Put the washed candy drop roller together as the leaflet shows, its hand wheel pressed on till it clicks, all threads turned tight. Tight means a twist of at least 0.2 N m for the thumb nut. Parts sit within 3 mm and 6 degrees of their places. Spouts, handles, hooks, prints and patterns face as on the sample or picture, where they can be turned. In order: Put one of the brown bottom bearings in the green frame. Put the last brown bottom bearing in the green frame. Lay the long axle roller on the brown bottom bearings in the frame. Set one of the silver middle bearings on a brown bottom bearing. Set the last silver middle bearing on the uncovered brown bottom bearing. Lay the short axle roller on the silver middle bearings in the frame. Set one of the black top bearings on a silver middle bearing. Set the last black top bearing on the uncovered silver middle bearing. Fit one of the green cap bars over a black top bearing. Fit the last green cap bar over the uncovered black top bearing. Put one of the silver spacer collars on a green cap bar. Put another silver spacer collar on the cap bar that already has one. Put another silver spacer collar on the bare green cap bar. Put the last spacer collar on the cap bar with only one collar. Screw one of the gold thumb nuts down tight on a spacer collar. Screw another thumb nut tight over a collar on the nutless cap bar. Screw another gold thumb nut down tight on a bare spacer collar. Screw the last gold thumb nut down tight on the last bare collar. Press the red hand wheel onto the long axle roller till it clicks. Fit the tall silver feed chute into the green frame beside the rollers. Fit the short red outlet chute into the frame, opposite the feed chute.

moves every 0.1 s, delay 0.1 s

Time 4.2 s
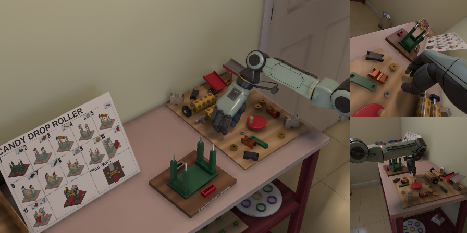C541 R545821610492599508429500430031t520531649i527581650m505581650r484582645e633757574

hold
R505496503
R511490508500501500500
R520483515500502500500
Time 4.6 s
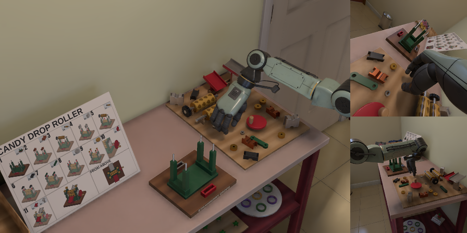C541 R547818612492599509428500430031t520531649i527581650m505581650r484582645e634758575

R528479520500502500500
R535481525500503500500
R538486527500503500500
R540493529500503500500
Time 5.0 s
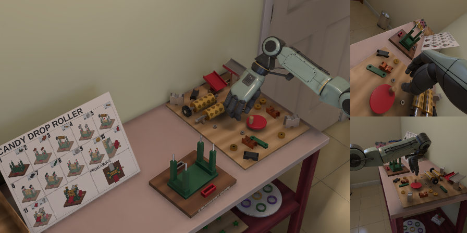C541 R562810622491599509426500433031t520531649i527581650m505581650r484582645e643763578

R541499530500503499500
R541507530500503499500
R539512529500503500500
R536518526500503499500
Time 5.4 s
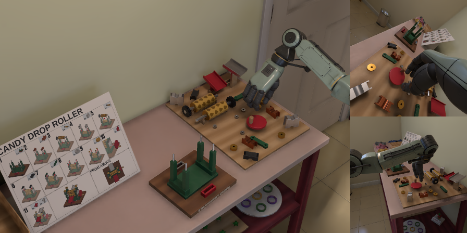C541 R580813635492599510423500437031t520531649i527581650m505581650r484582645e653765583

R531521522500502499500
R522517516500502500500
R514511510
R506506504
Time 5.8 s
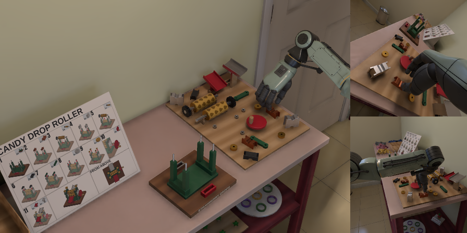C541 R590820643492599510421499439031t520531649i527581650m505581650r484582645e658765586

R502502501
hold
hold
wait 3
R500505500500501499500
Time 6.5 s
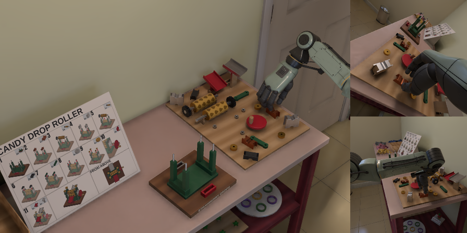C541 R591821643492599510421500439031t520531649i527581650m505581650r484582645e658765586

R500511500500502499500
R500513500
R500514500500501500500
R500513501
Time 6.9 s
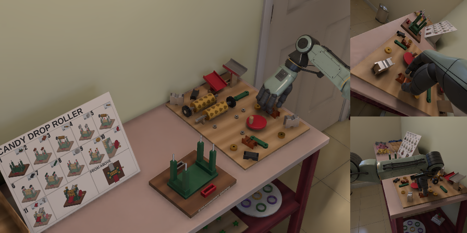C541 R590826644493599510419500441031t520531649i527581650m505581650r484582645e658766585

R500511500
R500505500
hold
R500500500t500502500i500498500m500498500r500498500
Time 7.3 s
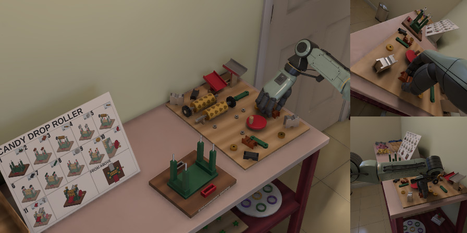C541 R590829644493599510419500441031t520531649i527581650m505581650r484582645e658765585

Rt500506500i500495500m500495500r500495500
Ri500495500m500495500r500495500
Rt500505500i500495500m500495500r500495500
Rt500504498i500498499m500499499r500494500
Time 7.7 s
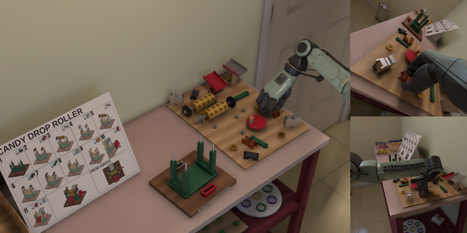C541 R590829644493599510419500441021t520536649i527577650m505576650r484576645e658765585

Rt501517494i500491497m500496498
R500499500t503529489i500485495m500493497
R500494500t504534486i499480493m500490496
R500488499t504535485i499478492m501488495
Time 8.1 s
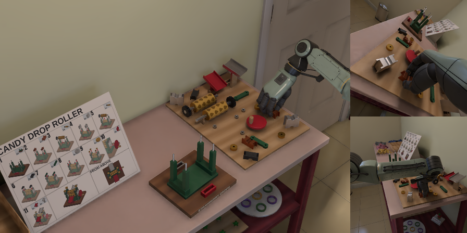C541 R590828644493599510419501441017t520540647i527576650m505577650r484572645e658766585

R497482496i499477491m501487495r500499500
R493477492t504533486i500477492
R484474482500499500500t503531487i500479492m500488495
R474473473t503529489i499480493m500489496
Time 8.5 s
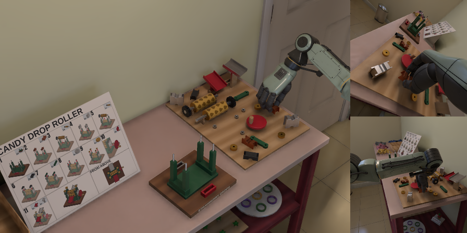C541 R587819639493599510420500440017t520540648i528576650m505576650r484571645e657767583

R470474469499499500500t502526490i499482494m500490496
R470476467499498500500t502524491i499483494
R469480466t502522492i500484495m501491497
R468483465500498500500t502521493i499485495
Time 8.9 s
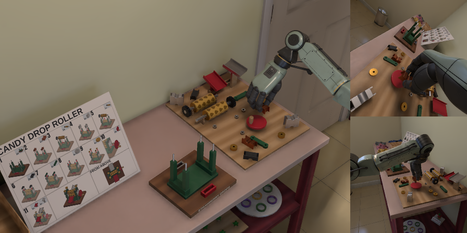C541 R573808625493599510421501439017t520540648i527576650m505576650r484571645e650769576

R467485465
R467485464499499501500t502521493
R467485464499498501500m500492496
R468485465
